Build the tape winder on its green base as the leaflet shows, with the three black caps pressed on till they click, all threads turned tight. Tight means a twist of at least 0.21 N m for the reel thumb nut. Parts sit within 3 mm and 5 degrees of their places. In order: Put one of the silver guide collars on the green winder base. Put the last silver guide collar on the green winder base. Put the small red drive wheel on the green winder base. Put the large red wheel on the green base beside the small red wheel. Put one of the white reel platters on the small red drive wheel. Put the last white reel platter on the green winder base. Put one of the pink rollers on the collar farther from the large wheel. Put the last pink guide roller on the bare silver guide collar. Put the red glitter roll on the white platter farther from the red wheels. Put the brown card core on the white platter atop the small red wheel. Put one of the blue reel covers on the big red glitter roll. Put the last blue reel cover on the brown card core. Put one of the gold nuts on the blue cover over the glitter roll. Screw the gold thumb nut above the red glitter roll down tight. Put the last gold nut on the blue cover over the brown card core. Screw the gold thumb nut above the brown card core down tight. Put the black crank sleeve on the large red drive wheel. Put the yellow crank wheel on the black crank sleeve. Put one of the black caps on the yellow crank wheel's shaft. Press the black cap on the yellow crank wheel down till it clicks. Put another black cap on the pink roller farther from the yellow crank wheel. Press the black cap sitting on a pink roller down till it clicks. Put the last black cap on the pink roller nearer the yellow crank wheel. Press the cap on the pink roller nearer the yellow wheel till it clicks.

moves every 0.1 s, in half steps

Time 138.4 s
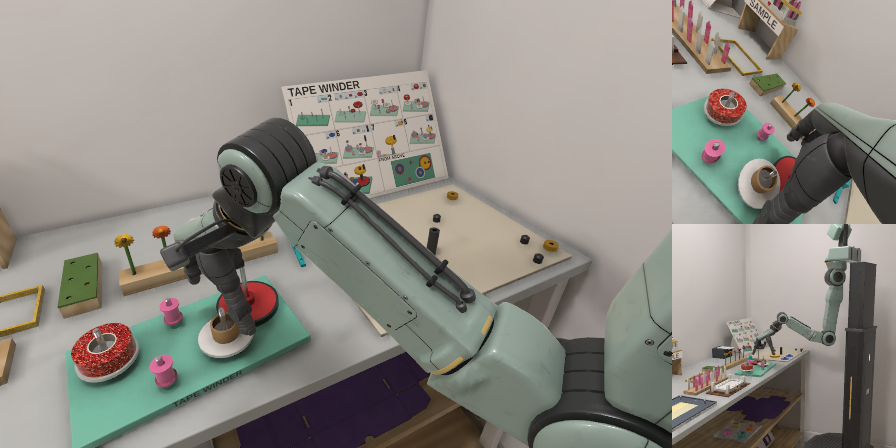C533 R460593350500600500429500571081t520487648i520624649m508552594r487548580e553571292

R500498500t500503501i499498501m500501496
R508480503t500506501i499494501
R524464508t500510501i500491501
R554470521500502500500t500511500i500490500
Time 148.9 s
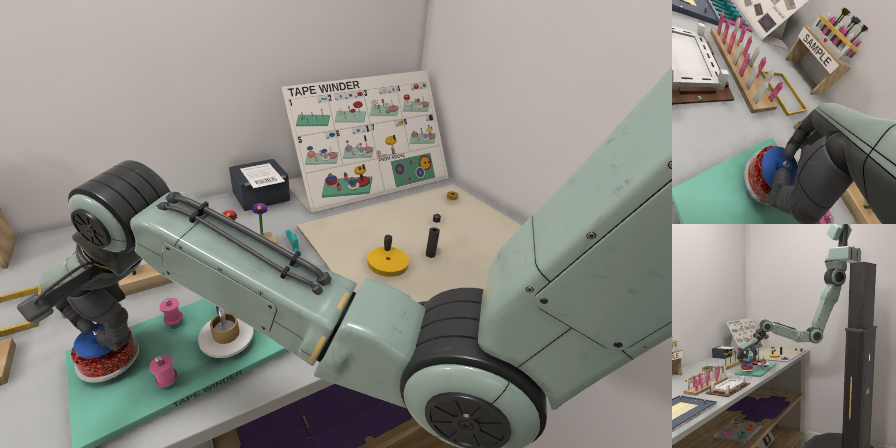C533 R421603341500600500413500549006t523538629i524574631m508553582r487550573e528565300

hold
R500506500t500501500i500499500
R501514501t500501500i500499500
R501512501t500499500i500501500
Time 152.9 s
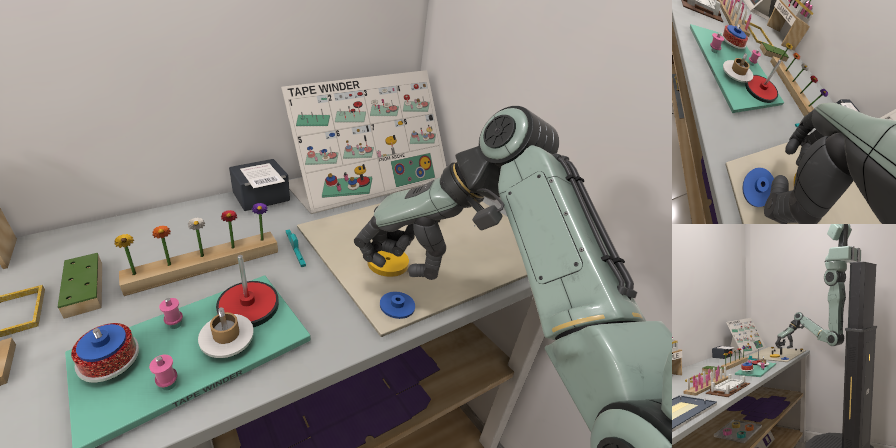C533 R527601372499600500410499543021t522528629i523584630m508552589r487549579e562571283

R514548504
R501526501
R500510500
hold
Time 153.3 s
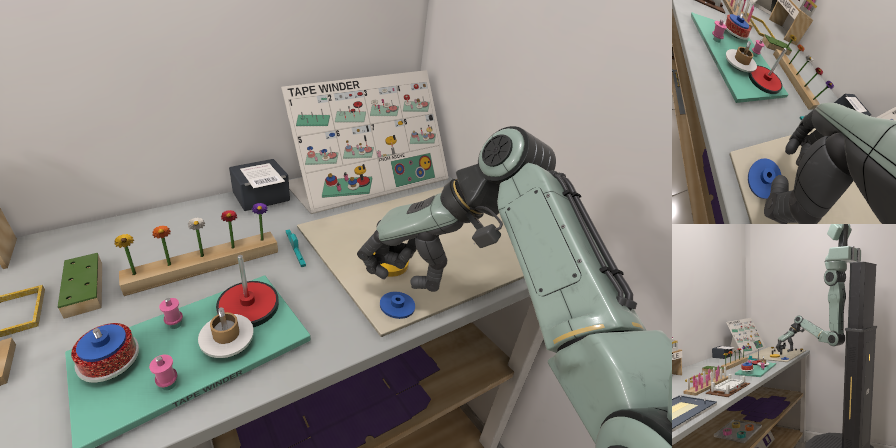C533 R527605372500600500410500543021t522528629i523584630m508552589r487549579e562571281

R500500500500498500500
hold
R500500500500500500500
R500502500t500501500i500499500
R500514500t500502500i500498500
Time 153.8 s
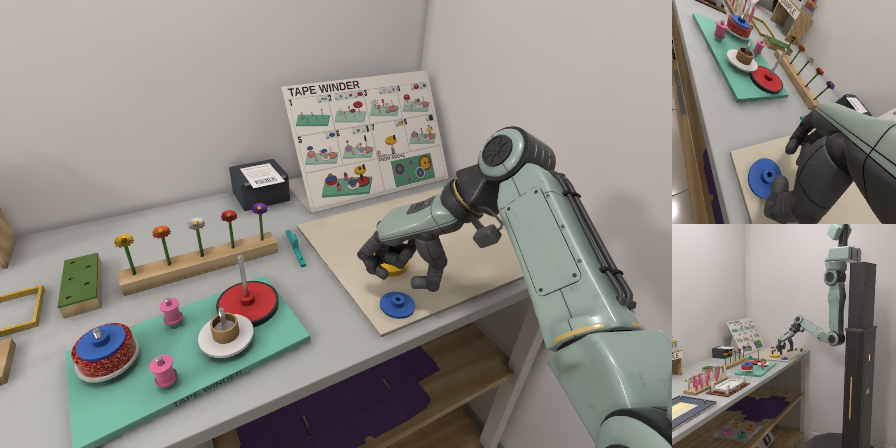C533 R527606372500600500409500542021t522529629i523584630m508552589r487549579e562571281

R500528500t500501500i500499500
R501540499t500501500i500499500
R503546500i500499500
R500540500t500504500i501495500
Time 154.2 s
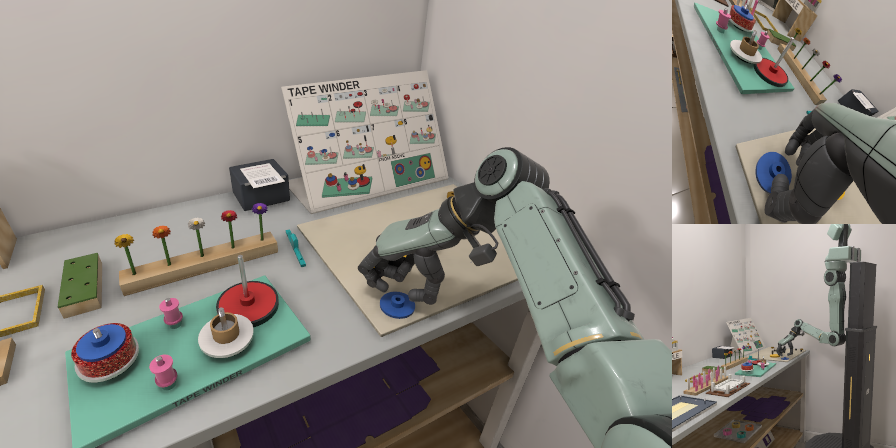C533 R528614372500600500409500542018t522530629i523583630m508552589r487549579e562571279

R500528500t500504500
R500514500t500500499i500499500
Rt500502499i500498499m500500498r500500498
Rt500503499i500498499m500500496r500500496
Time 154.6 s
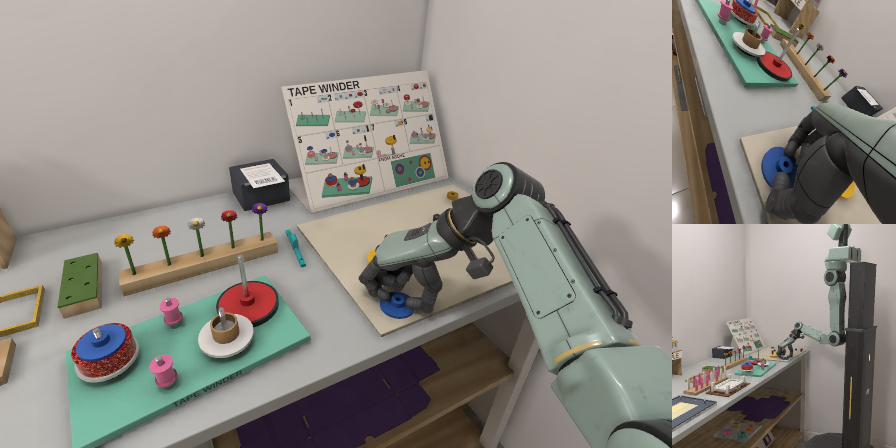C533 R528617372500600500409500542014t522533628i523579630m508553589r487549579e563571279

Rt500502500
Rt500503500i500498500m500500496r500500497
Rt500503499i500498500m500500496r500500497
Ri500498500m500500496r500500497
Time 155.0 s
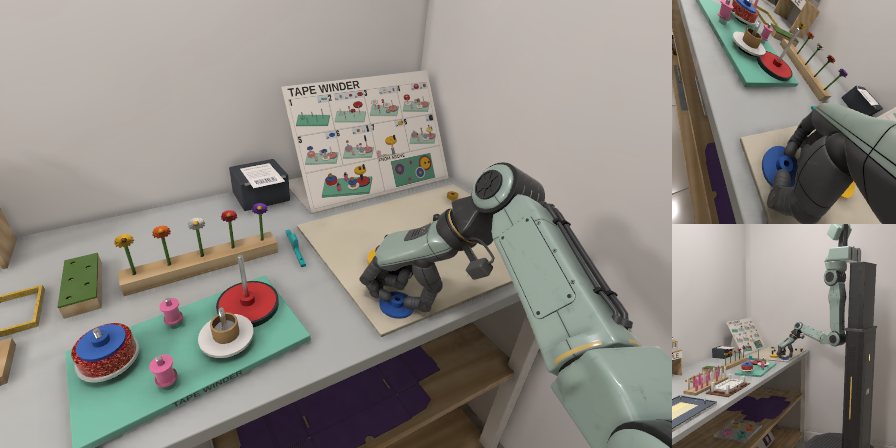C533 R528618372500600500409500542009t522537628i524576629m508553583r487549574e563571278

Rt500503500i500497500m500500496r500501497
Rt500502500m500500496r500501497
Rt500503499m500500496r500501497
R500496500t500504499i500497499m500501497r500501497
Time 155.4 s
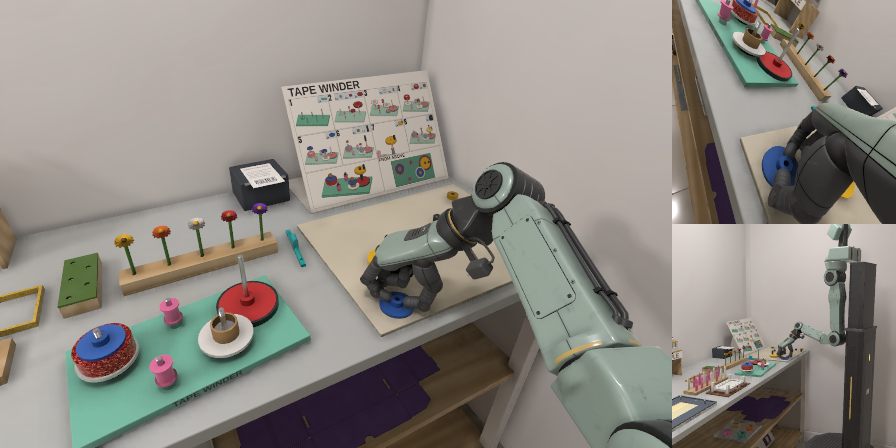C533 R528617372500600500409500542007t522537628i524575630m508553578r487550570e563571278

R500480500m500501498
R496462498r500501498
R482452495i501496499
R462448488500502500500
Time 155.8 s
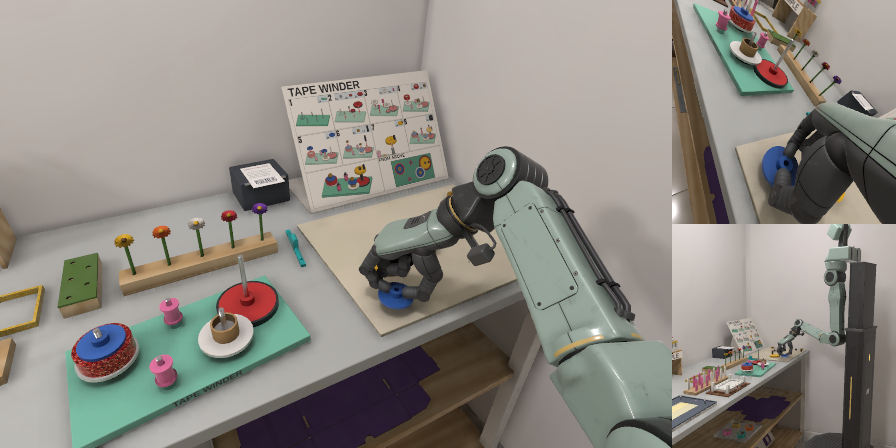C533 R526610371500600500409500542007t522538628i524575630m508554576r487551567e563571279

R437458481500504500500
R415472474500504500500
R407480471499504501500
R407480471499504501500
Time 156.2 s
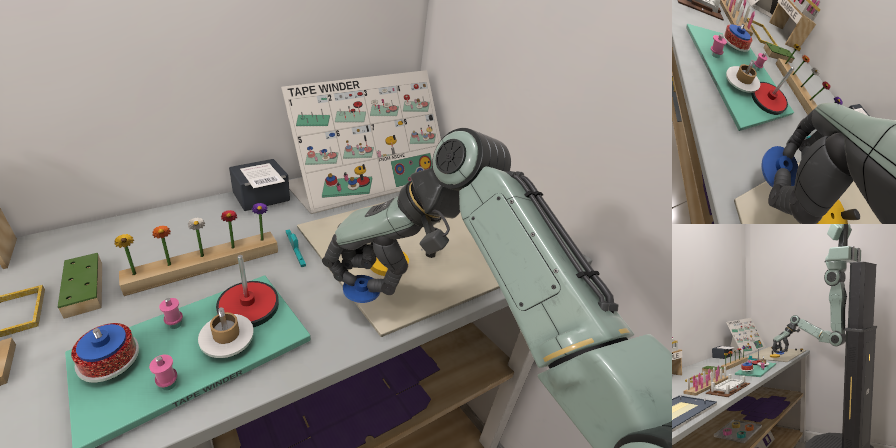C533 R509603366501600500411501545007t522538628i524575630m508554576r487551567e565571279

R407480471500506503500
R407480471500506503500
R407480471501504501500
R404480471500504500500
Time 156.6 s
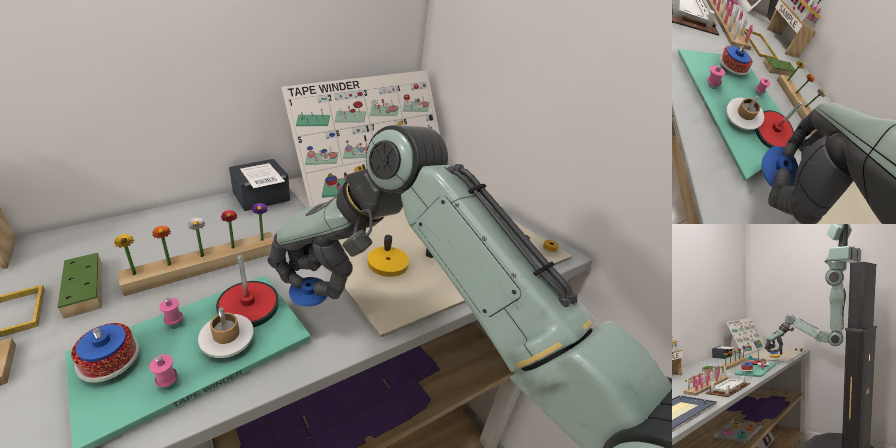C533 R489599360501600500413501549007t522538628i524575630m508554576r487551567e564571284

R404480471499504501500
R407482471500504503500
R414484473500504503500
R422484476500504503500
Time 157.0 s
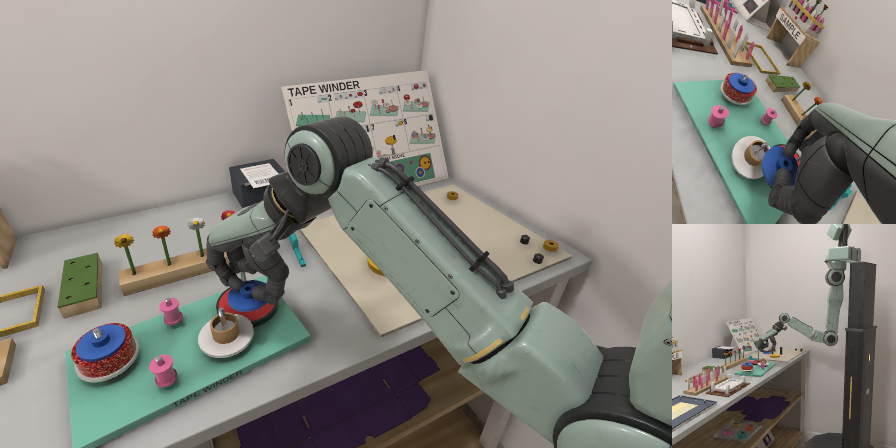C533 R468595353501600500414501552007t522538628i524575630m508554576r487551567e557571291

R447498483
R472514493
R490514498
hold
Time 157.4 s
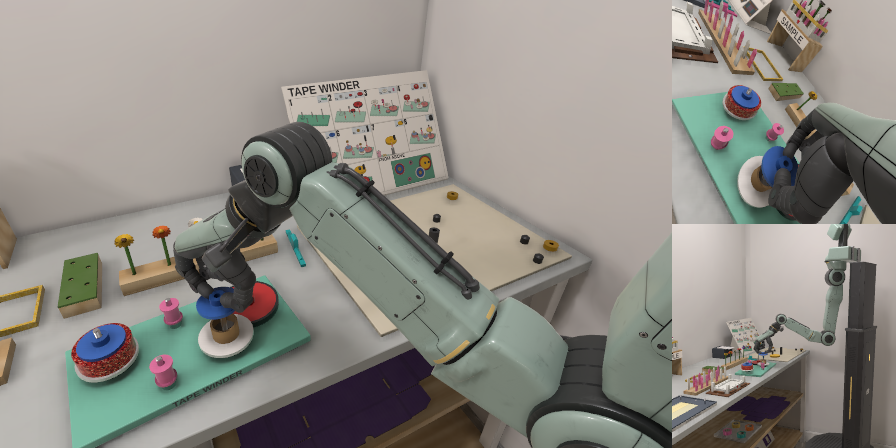C533 R460596351500600500415500553007t522538628i524575630m508554576r487551567e553571293

hold
hold
hold
R501504501
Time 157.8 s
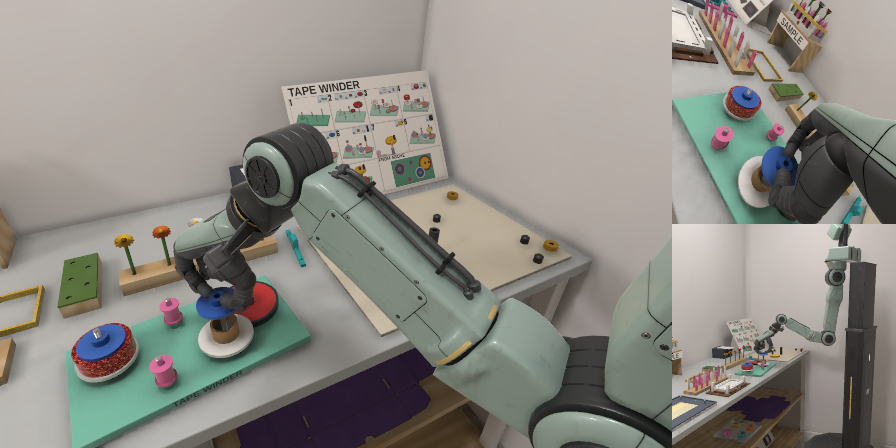C533 R460596351500600500415500552007t522538628i524575630m508554576r487551567e554571293

R503508500
R501508499
R500508500
R500508500
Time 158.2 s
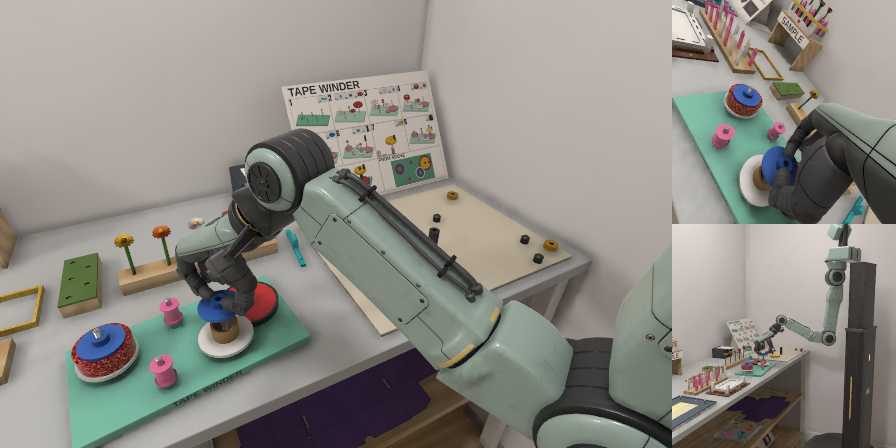C533 R461598351500600500415500552007t522538628i524575630m508554576r487551567e554571292

R500510500
R500510500
R500508500500502500500
R500508500
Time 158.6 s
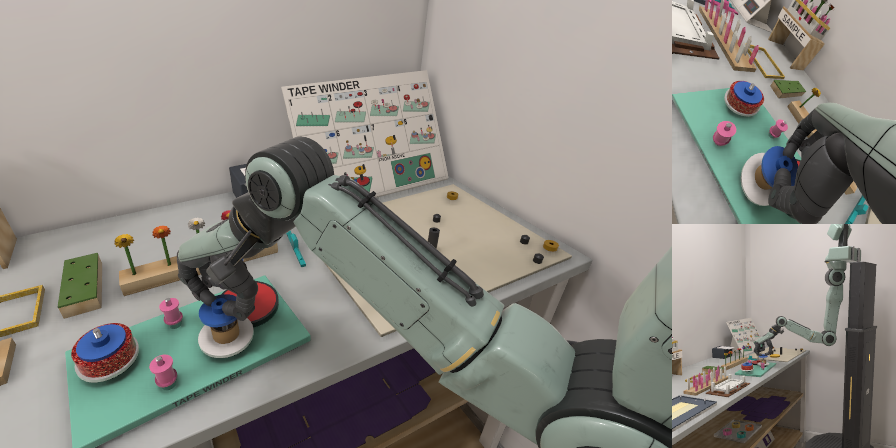C533 R461600351500600500415500553007t522538628i524575630m508554576r487551567e555571292

R500510500t501504499
R501510499
R501510499
R500508500
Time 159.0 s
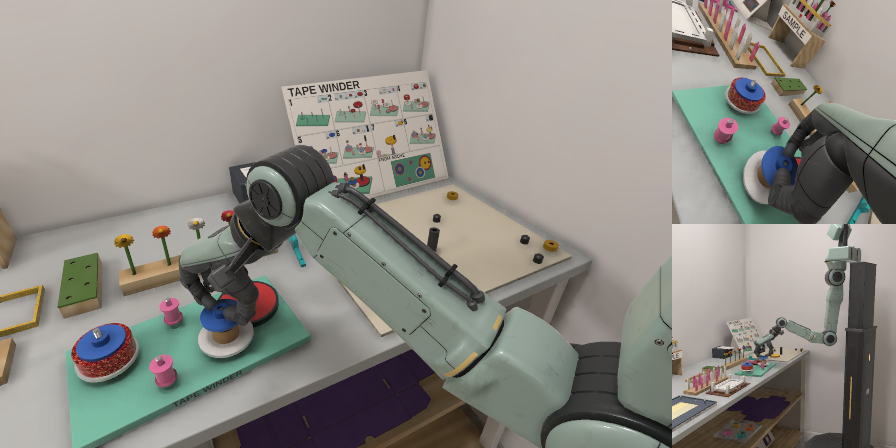C533 R461602351500600500415500553007t523538629i524575630m508554576r487551567e556571291

R499508501
hold
hold
hold
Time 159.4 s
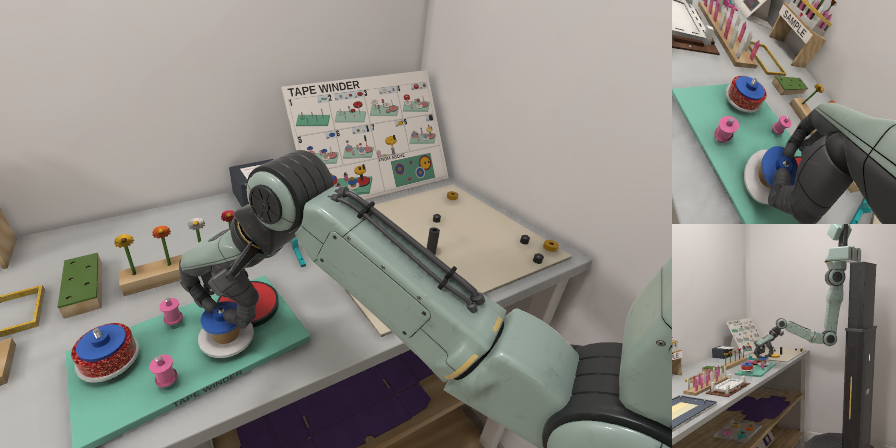C533 R461603351500600500415500553007t523538629i524575630m508554576r487551567e556571291

R501508499t501502499i500498499
R501516499t499500500i500499500
R500512500t500499500i500501500
hold
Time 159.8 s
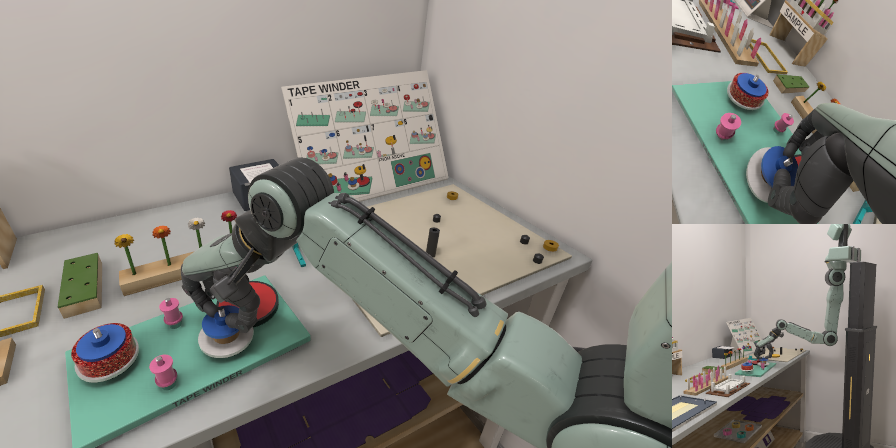C533 R461605351500600500415500553008t522537629i524575630m508554576r487551567e556571291

Rt500499500i500502500
Rt500498500
Rt500494501i499506500m500500501r500500501
Rt500495500i499506500m500499506r500498506
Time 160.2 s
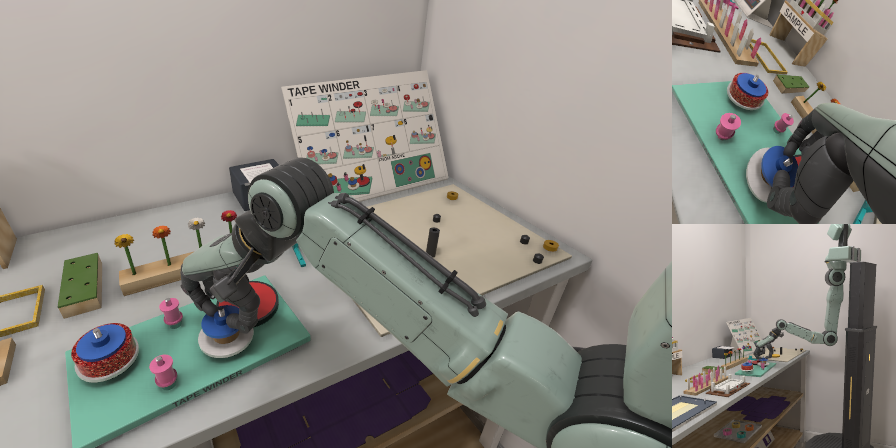C533 R461605351500600500415500553012t522534629i524578630m508554576r487551567e556571291

Rt500497500i499506500m500500507
Rt500499500m500500507r500499507
Ri499502501m500500507r500499506
Rm500499506r500499505
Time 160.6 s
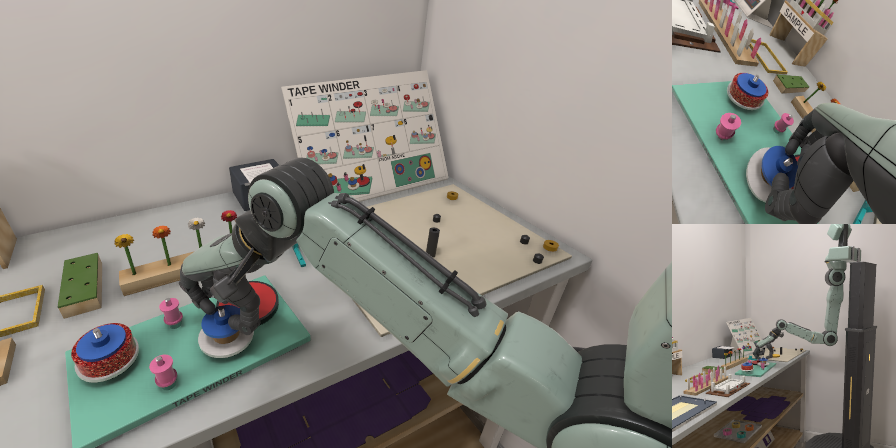C533 R461605351500600500415500553018t522531629i523583630m508553586r487549576e556571291

Rt500502499i500500501
Rt500504498i500497499m500500498r500500499
R500498500t500505499i500496499m500500496r500500496
R500480500
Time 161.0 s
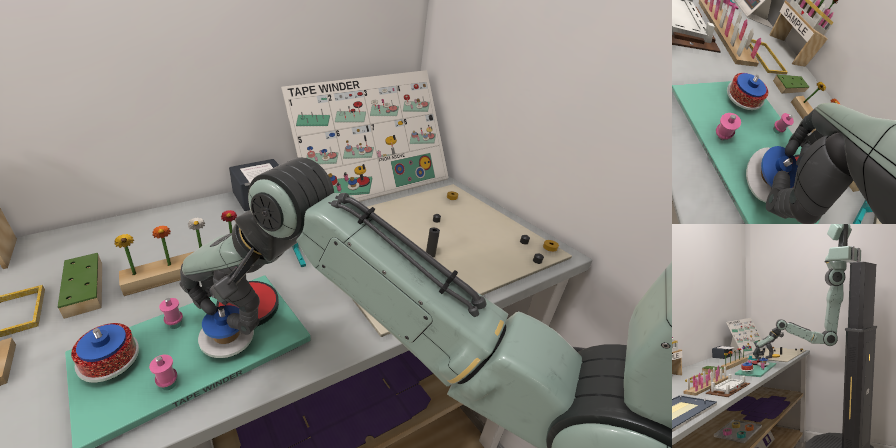C533 R461605351500600500415500553014t522534628i523582630m508552587r487549578e556571291

R500458500t500497501i500501501m500500503r500500503
R500452500
R500458500
R500476500
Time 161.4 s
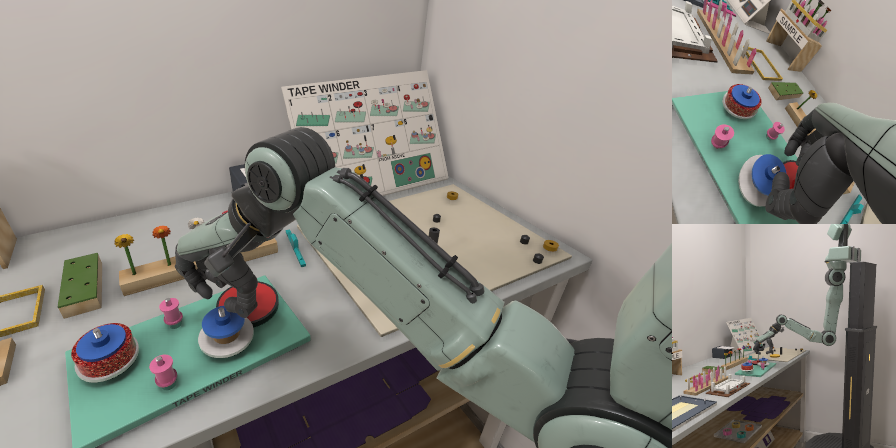C533 R461596351500600500415500553016t522532628i523581630m508552589r487548579e554571293

hold
hold
hold
Rt500497504i500504506m500500505
Rt500486515i500518517m499505525
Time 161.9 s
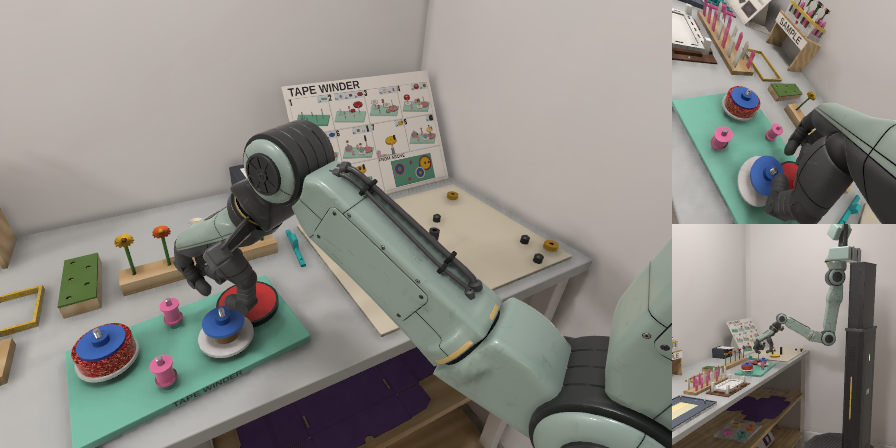C533 R461595351500600500415500553020t522529631i523585635m508552593r487549580e554571293

Rt502469520i503533519m498530550
Rt500463513i504532510m499556550
Rt499472504i506521501m500564531
Rt496486499i505509499m503542509
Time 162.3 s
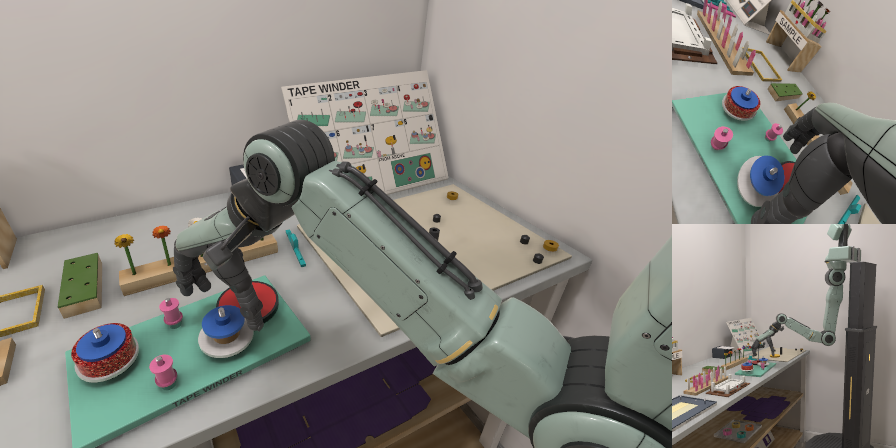C533 R461595351500600500415500553109t522490648i528623650m507614650r487549580e554571293

Ri504504499m502520500
hold
R500496500m500503500
R501478501
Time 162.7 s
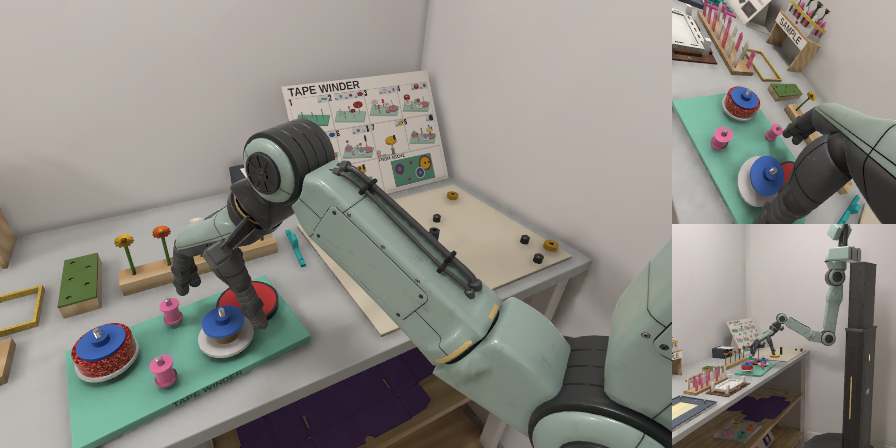C533 R461594351500600500415500553115t520488648i531625649m508626650r487549580e554571293

R505456506t500505501i500496501m500497500
R521448524500504500500t500509501i500492501m500493500
R540450542500510500500t500511501i500490501m500491500
R558470558499514499500t499511500i500490500m500490500
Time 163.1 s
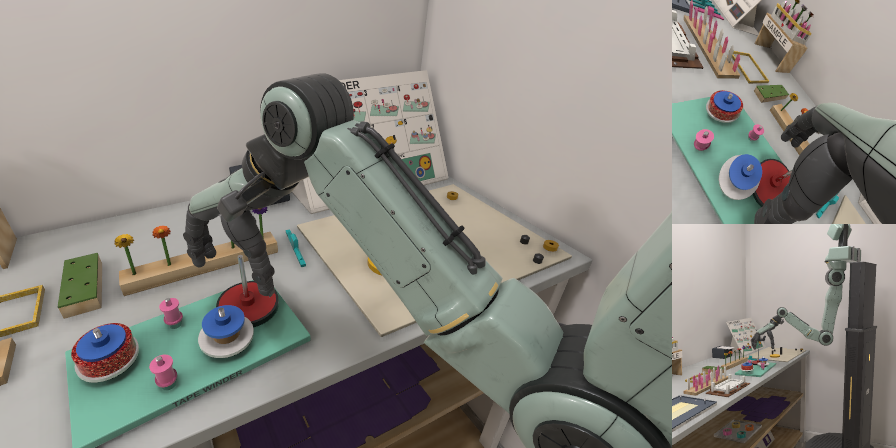C533 R467584357499600500418499557099t520498649i531615650m508618650r487549580e551571296

R570490569499516499500t499510500i500490500m500490500
R574500573500518500500t500510500i500490500m500489500
R574500573501518499500t500511500i500490500m500489500
R574500573501518499500t500511500i500490500m500489500
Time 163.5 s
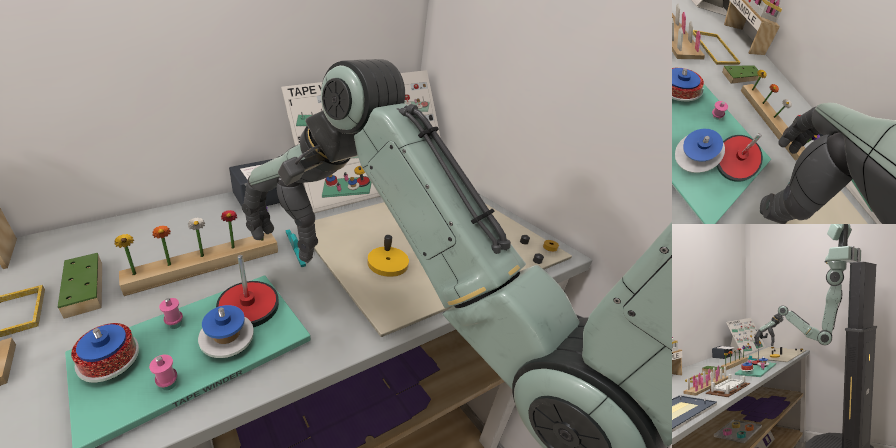C533 R483583373499600500426500567072t519512649i531602650m508603650r487549580e553571298

R575500575500518497500t500510500i500490500m500489500
R575500575500518497500t500509500i500490500m500489500
R572500575501518499500t500509500i500494500m500490500
R574502573501518499500t500502500i500495500m500495500
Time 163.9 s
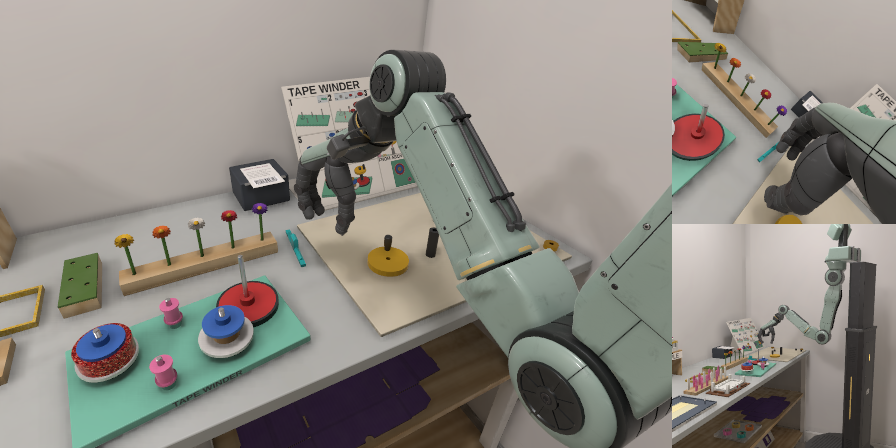C533 R500583390500600499436500577048t519523649i531591650m508590650r487549580e554570302

R574500573501518499500t500502500i500495500m500496500
R574498573501518499500i500498500m500499500
R574500573501518499500t500506499i500497499m500497499r500500498
R572500575501518499500t500502500i500499500m500499500r500500501
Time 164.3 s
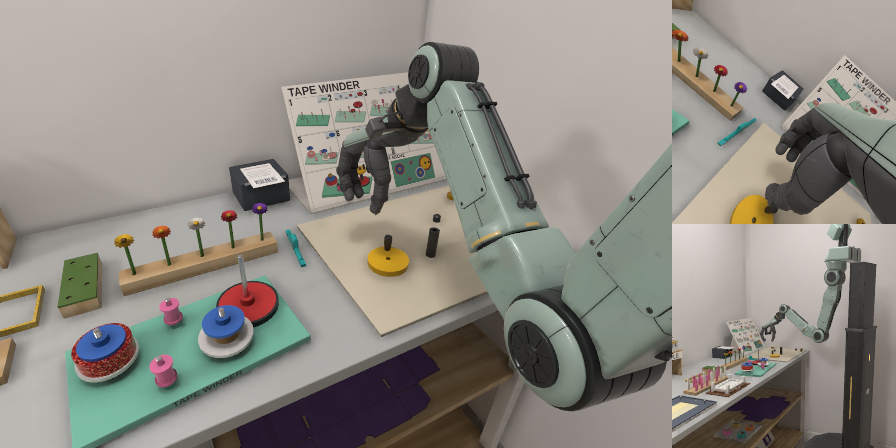C533 R516583406500600499447500585042t519526649i531586650m508587649r487549579e556569310

R572500575501518499500t500502500i500498500m500499500r500500501
R574500573501518499500t500499500i500501500r500500501
R574500573501518499500
R574500573501518499500i500501500
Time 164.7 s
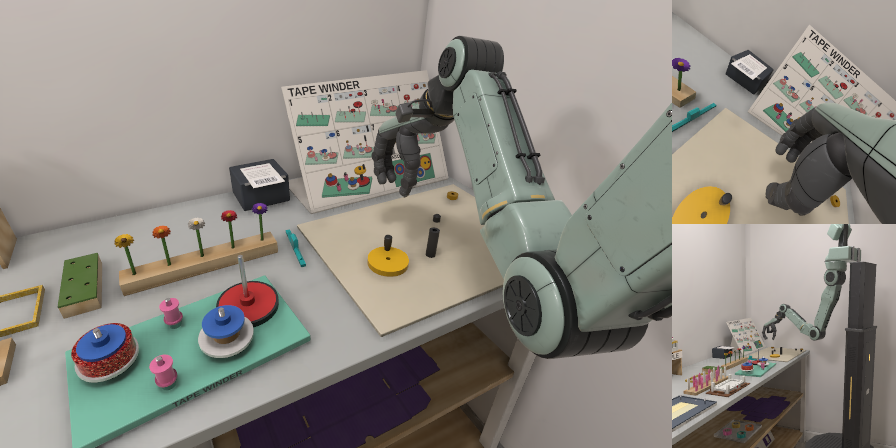C533 R533583422500600499459501591042t519526649i531587650m508587650r487549580e558566320

R574500573501518499500
R572498575501518499500
R572498575501518499500
R572500575501518499500
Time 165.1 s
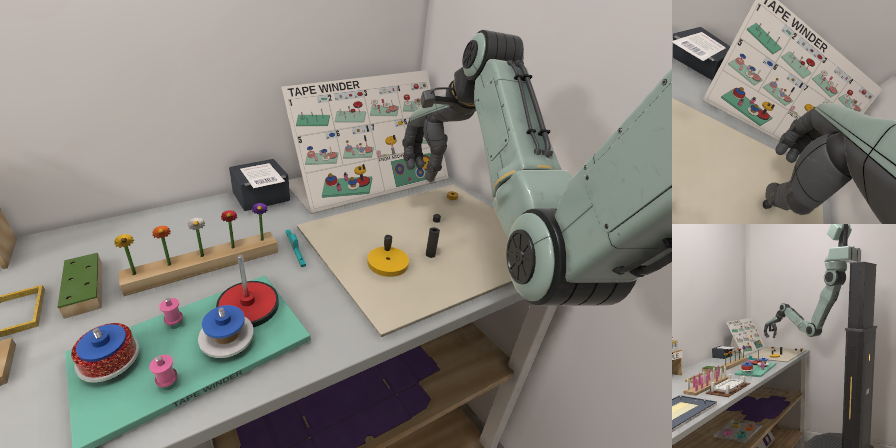C533 R549583439500600499472501596042t519525649i531587650m508587650r487549580e562561331

R574500573501518499500
R574500573501518499500
R573502572501518499500
R568516570501516499500
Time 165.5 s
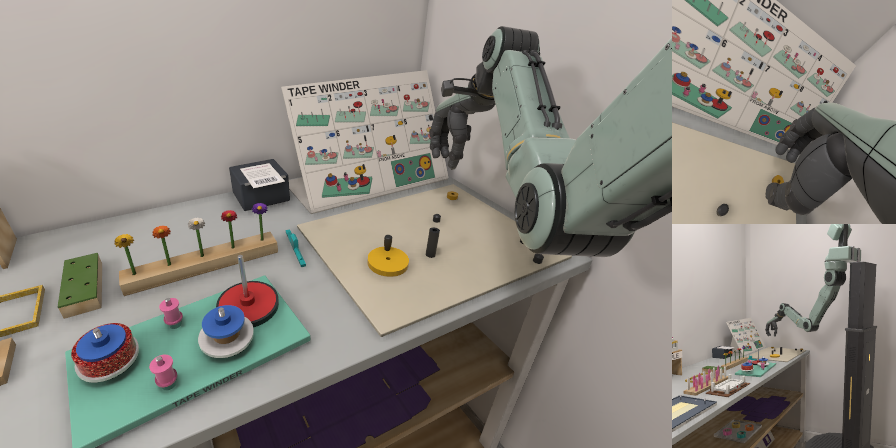C533 R563584453500600499483501599042t519525649i531587650m508587650r487549580e567554344

R563534567503516500500
R547558549504512499500
R528572531503508497500
R513566515
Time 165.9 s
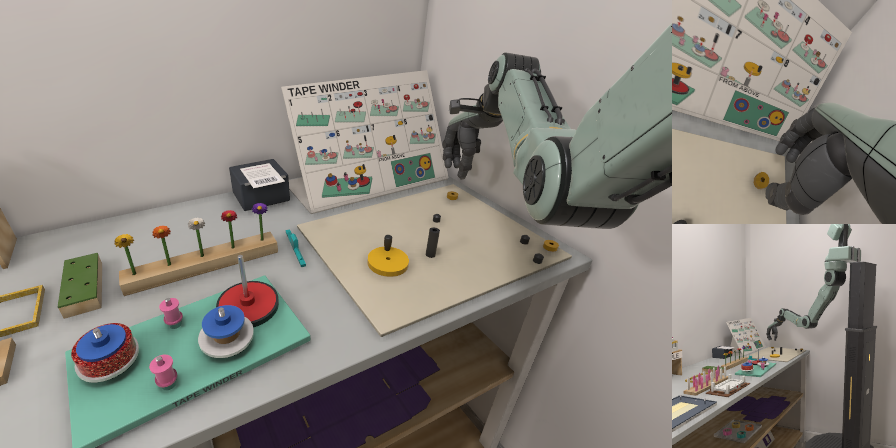C533 R575597464500600499492501600042t519525649i531587650m508587650r487549580e571549350

R504546504
R497524500
hold
hold
